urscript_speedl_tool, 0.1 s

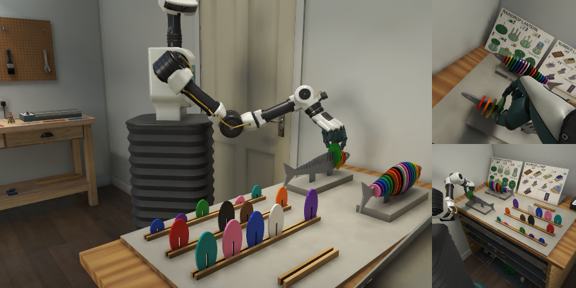R 450 289 1249, 19 97 13, 63 -2 -77, 26, tips 16 18 124, 15 74 125, 6 45 63, -10 43 56, -22 41 51. Base. Camera 439, 0 22 98, 100 1 0

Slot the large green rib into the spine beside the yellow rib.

speedl(in_tool([-0.005, 0.009, 0.018, 0.00, 0.00, 0.00]), a=5)
rq_move(226)
set_thumb([0.000, 0.000, 0.000])
set_index([0.000, 0.000, 0.000])
set_middle([0.000, 0.000, 0.000])
set_ring([0.000, 0.000, 0.000])
set_little([0.000, 0.000, 0.000])
set_base([0.000, 0.000, 0.00])
